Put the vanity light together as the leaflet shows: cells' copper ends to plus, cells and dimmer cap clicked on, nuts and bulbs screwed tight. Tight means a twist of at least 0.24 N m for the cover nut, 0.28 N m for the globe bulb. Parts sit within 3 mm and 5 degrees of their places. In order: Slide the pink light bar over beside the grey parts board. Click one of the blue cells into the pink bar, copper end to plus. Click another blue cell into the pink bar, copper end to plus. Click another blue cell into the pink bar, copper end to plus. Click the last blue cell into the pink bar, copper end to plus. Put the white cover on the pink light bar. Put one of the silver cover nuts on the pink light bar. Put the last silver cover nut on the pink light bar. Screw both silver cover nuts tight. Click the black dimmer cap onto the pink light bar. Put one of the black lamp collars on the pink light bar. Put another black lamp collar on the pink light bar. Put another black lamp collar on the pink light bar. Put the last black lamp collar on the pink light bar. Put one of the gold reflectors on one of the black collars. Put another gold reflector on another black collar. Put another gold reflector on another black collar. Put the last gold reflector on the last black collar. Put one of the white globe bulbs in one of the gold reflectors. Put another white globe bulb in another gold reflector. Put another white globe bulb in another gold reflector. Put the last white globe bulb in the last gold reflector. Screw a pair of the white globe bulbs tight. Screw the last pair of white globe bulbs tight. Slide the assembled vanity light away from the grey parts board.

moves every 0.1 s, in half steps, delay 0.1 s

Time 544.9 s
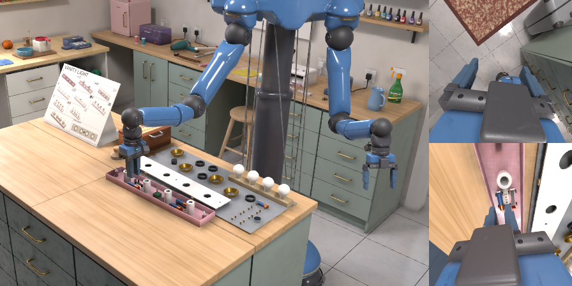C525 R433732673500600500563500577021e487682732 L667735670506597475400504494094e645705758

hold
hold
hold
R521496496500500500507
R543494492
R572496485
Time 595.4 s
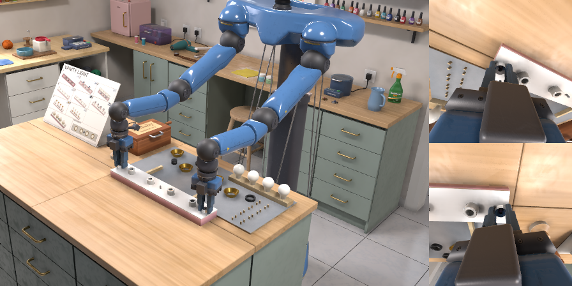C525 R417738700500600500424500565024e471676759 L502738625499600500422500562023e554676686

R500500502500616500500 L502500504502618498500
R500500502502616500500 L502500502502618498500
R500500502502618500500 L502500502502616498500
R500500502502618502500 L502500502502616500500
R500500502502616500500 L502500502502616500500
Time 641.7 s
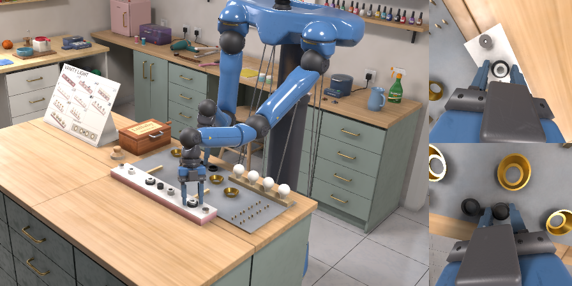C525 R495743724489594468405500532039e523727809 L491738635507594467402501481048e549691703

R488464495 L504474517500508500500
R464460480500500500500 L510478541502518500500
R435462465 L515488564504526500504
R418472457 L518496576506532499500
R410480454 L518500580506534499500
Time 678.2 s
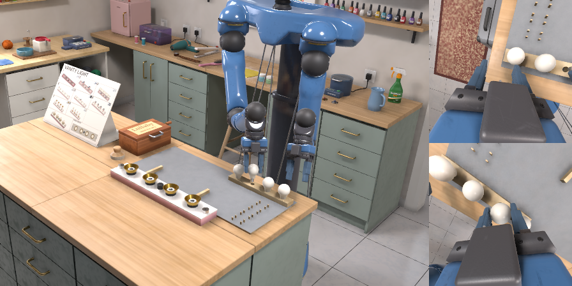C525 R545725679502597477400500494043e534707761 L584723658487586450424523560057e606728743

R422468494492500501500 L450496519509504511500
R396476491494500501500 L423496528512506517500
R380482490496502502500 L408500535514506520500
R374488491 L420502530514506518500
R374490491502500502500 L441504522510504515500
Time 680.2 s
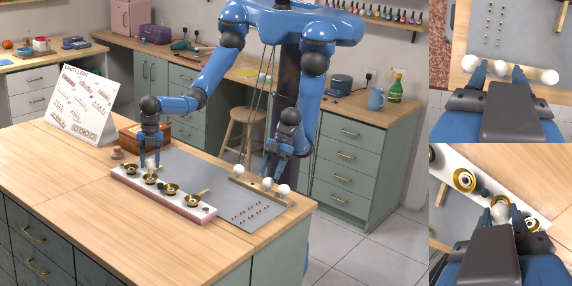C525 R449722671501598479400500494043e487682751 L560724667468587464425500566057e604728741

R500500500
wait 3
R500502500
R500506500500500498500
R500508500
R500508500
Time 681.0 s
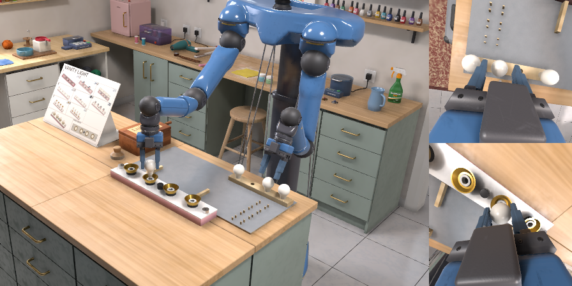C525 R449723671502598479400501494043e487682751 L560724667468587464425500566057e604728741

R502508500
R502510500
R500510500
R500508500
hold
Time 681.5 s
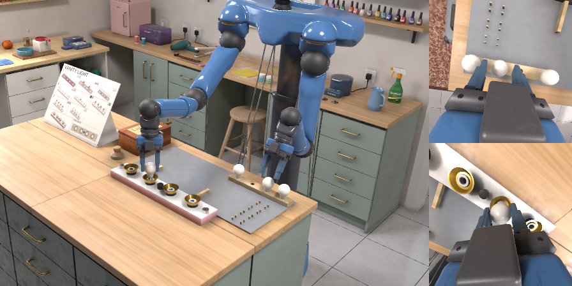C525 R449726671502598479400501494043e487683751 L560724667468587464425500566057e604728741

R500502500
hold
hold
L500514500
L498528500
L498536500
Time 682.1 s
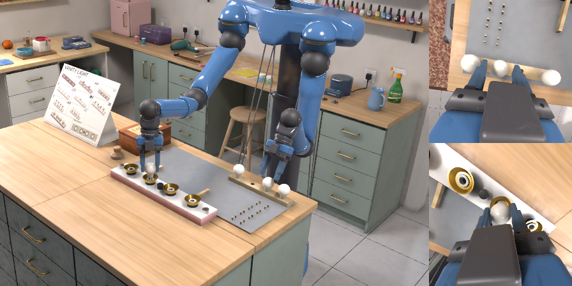C525 R449726671502598479400501494043e487683751 L560727667468587464425500566057e605728743

L500536502
L500530502
L500520500
L500510500
L500504500
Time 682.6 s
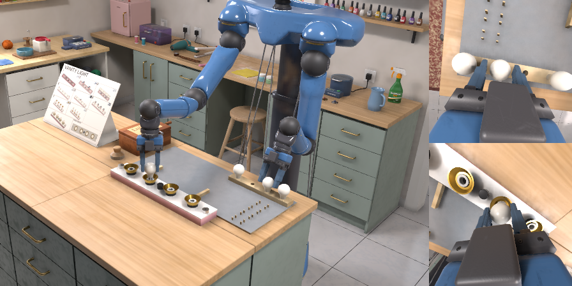C525 R449726671502598479400501494043e487683751 L560734667468587464425500566057e607728748

hold
R500502500500500500512 L500498500500500500480
hold
L500500500
hold
hold
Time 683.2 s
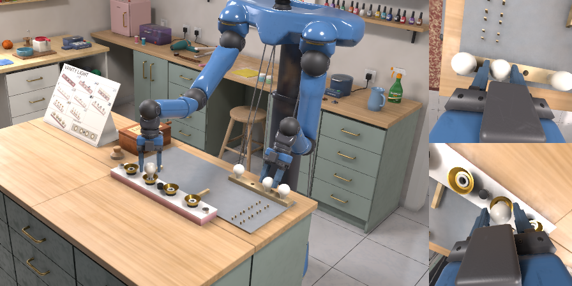C525 R449726671502598479400501494055e487683751 L559734667468587464425500566043e607728748

hold
R500496502502500500500 L500496500500500500493
R500478502506500501500 L500476500500500500504
R500458502510500501500 L498454498
R500444504518500502500 L485446492
R501442506524500502500 L465448484
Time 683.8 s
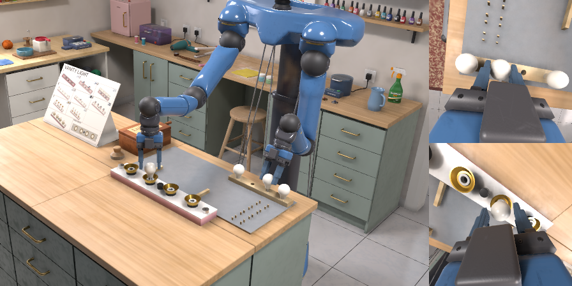C525 R449720672501599485400501494055e486676748 L559728667468587463425500566043e604728741

R499454506520500502500 L440458474
R500474504514500501500 L419470463
R500488502508500501500 L410478458
R500496502504500500500 L406484458
R500500502502500500500 L406490458
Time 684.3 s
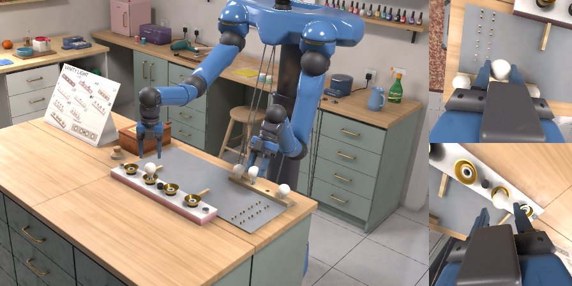C525 R449712673500600499400500494055e486665743 L539719657468588464425500566043e589723724

L408494458
R500500500 L410496458
L410498458
L408500458
L408502458
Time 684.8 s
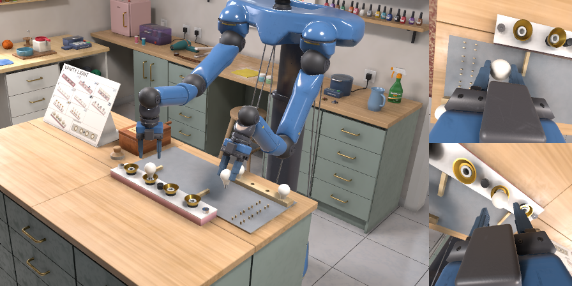C525 R449712673500600500400500494055e486665743 L514718646468588464425500566043e574714713

L410506458
L414508459
L431510467
L454510477
L477512490
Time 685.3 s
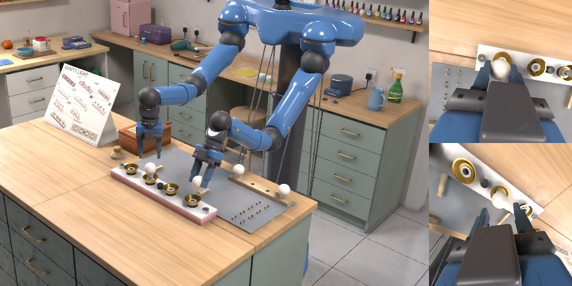C525 R449712673500600500400500494055e486665743 L491720636468588464425500566043e562703706

L492512495
hold
L502504500
hold
hold
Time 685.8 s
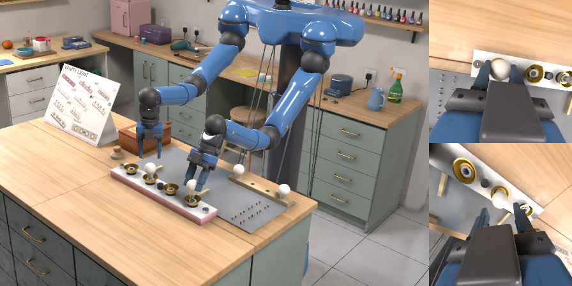C525 R449712673500600500400500494055e486665743 L489722635468587464425500566043e562703706

hold
L502500500498500502500
L504502502496500504500
L504506504496500504500
L502508502
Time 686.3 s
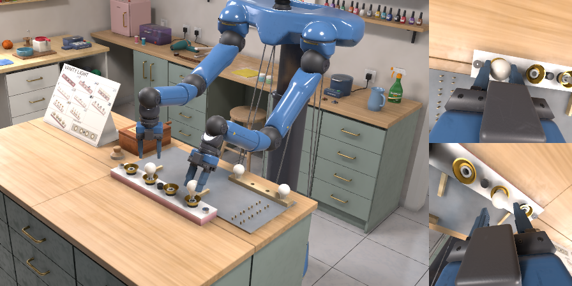C525 R449712673500600500400500494055e486665743 L490723635466586462425500566043e563705707

L500510500
L500510500
L500510500
L500510500
L502506502
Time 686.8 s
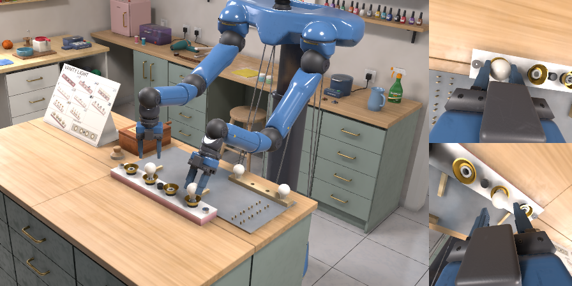C525 R449712673500600500400500494055e486665743 L490726635466586461425500566043e564706708

L502504502
hold
hold
L502498502500500500500
hold
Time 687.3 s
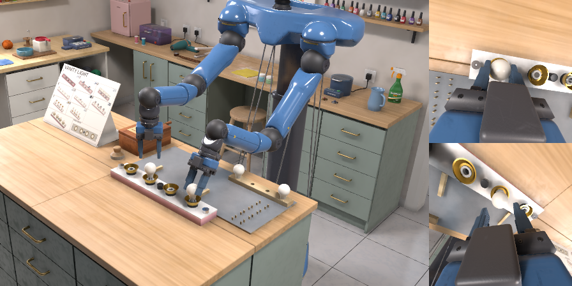C525 R449712673500600500400500494055e486665743 L490726635466586461425500566043e564706708

hold
R502498502
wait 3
L502498502
L502498502500500500512
hold
hold
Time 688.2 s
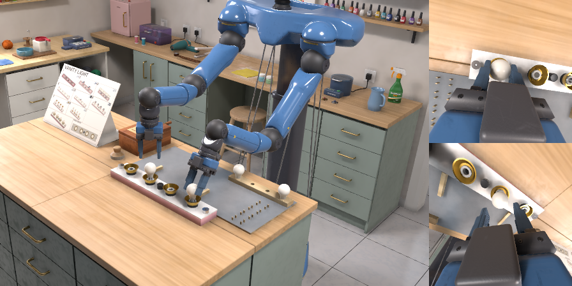C525 R449712673500600500400500494055e486665743 L490726635466586461425500566044e564706708

hold
R506500501500500500503 L500494500
R522502504498500500500 L500480500
R541504508494500499500 L504464502
R555506512490500501500 L512456505
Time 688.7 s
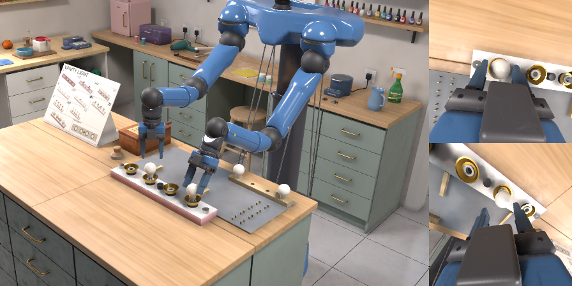C525 R454713673500600498400500494058e489672745 L490722635466586461425500566055e563705707

R565508515484500502500 L523456506500500500503
R577510518477500504500 L547466511
R590510519473500505500 L573478518
R608510523474500503500 L598490524
R622512525476500500500 L618500528498500502500
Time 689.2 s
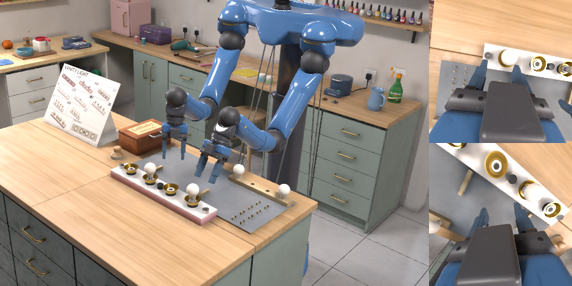C525 R476716679497597477400495495058e503699757 L506714639466585461425500566058e570710709

R628514525482500496500 L626506529
R630514528486498495500 L626510529
R630516528491498493500 L624514529500500500500
R628518527493500493500 L623518531498500502500
R620516525494500495500 L623520531
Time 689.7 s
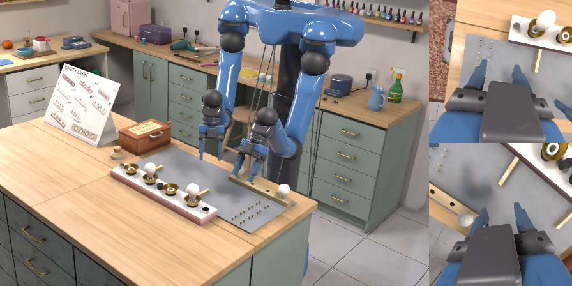C525 R512720686501593464400499495058e520713771 L540717647464584459425500566058e591722721

R608516523496498498500 L622522529
R585514519496498498500 L612524526500500500500
R559512512494500497500 L598522522
R536508506 L573518518500500500500
R518506504498500500500 L551516513
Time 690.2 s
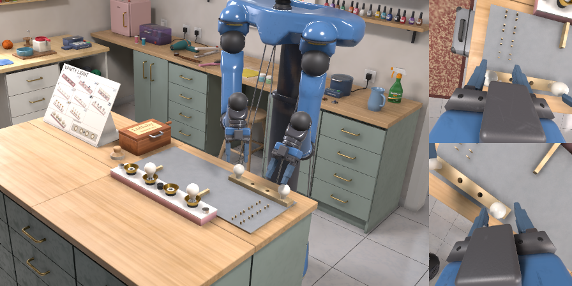C525 R533724691502592460400500494058e528718778 L568722654463583459426500567058e604727735

R508504501498500500500 L531512507
R504504500 L516508504
L508504501
L504502500
L502502500
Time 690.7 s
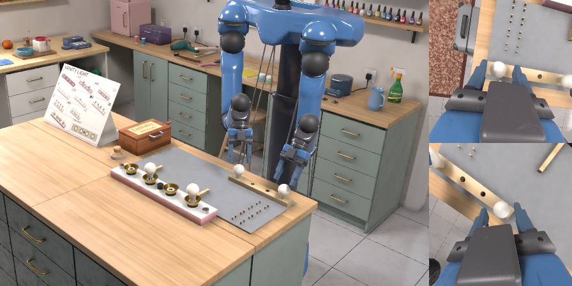C525 R534724691502591459400500494058e529718779 L572724655463583459425500567058e605727738

hold
hold
hold
R500512500
R500528498
R500536498
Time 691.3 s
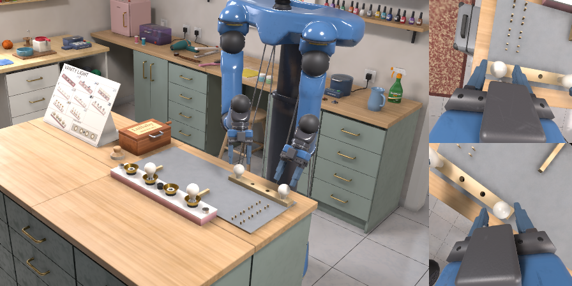C525 R534727691502591460400500494058e529719780 L573724655463583459425500567058e606727738

R500536500
R500530502
R500520500500500500479
R500510500
hold
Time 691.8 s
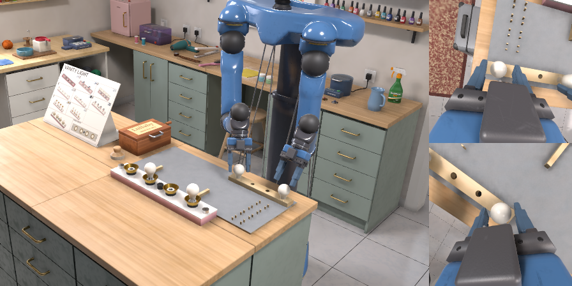C525 R534734691502592460400500494058e529720783 L573724655463583459425500567058e606727738

hold
hold
hold
hold
hold
R500496500
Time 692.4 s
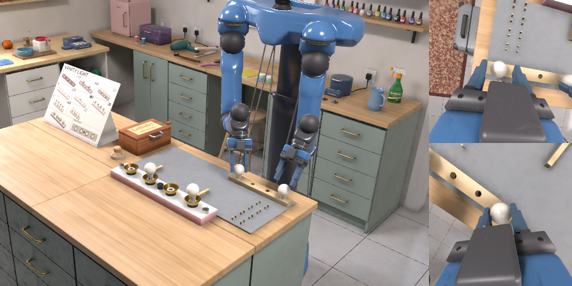C525 R534734691502592460400500494043e529720783 L573724655463583459425500567058e606727738

R500480500500500500493
R498462500
R492454501
R482454500
R456460499
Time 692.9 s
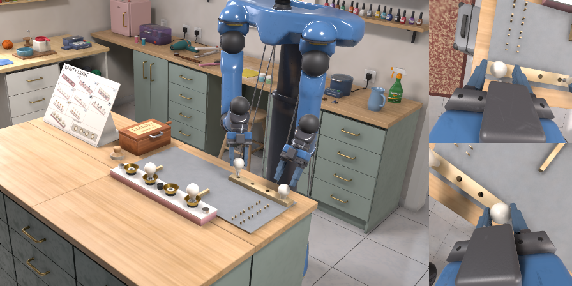C525 R532725691502591460400500494043e528718779 L573724655463583459425500567058e606727738

R426466498
R401474500 L498500500498500500500
R386478498
R378482497
R377488499500500500500
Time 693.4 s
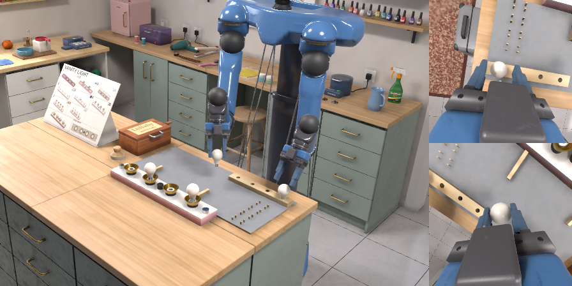C525 R505718690503592460400500494043e516715774 L572724655463583458425500567058e606727739

R377490499
R378492497
R378494497
R377496499
R375498499
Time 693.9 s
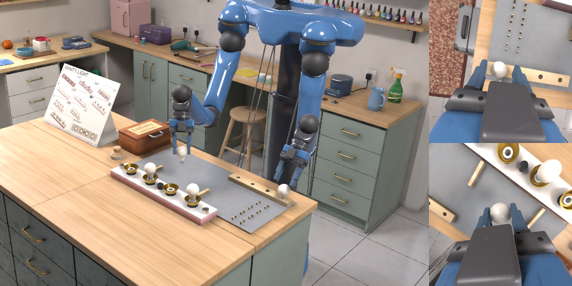C525 R470716690503592460400501494043e500709770 L572724655463583458425500567058e606727739

R376500497
R378500497
R382502498
R396506499
R414510499
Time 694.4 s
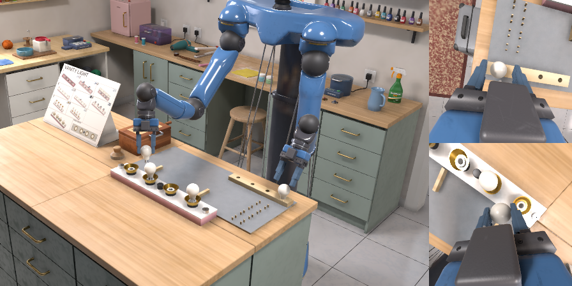C525 R438717689503592460400501494043e483698768 L572724655463583458425500567058e606727739

R442514498
R466516498
R486516499
R498512500
R502508500
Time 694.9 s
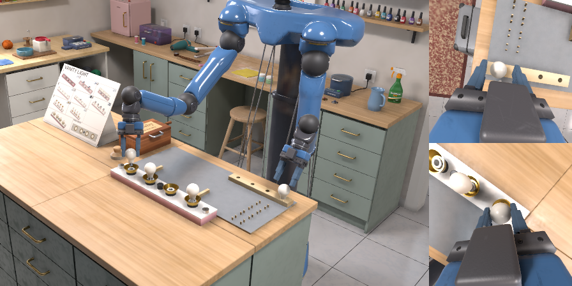C525 R428721689502592460400500494043e478694768 L572724655463583458425500567058e606727739

R502504500
hold
R500500500
R500500500
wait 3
R500504502
R500508502
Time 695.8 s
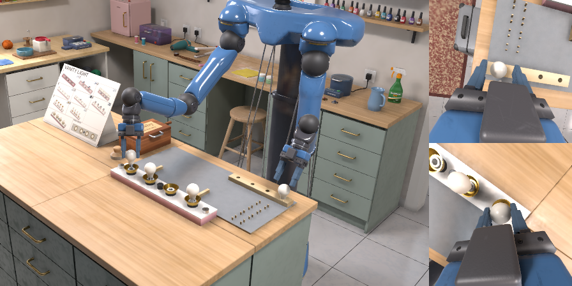C525 R428722689502591460400500494043e479695768 L572724655463583458425500567058e606727739

R500508500
R500508500
R500508500
R500508500
R500508500
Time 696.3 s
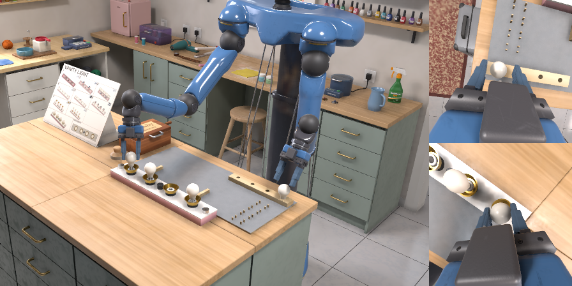C525 R428725689502592460400500494043e479695768 L572724655463583458425500567058e606727739

R502508500
hold
hold
L502514500
L502528498
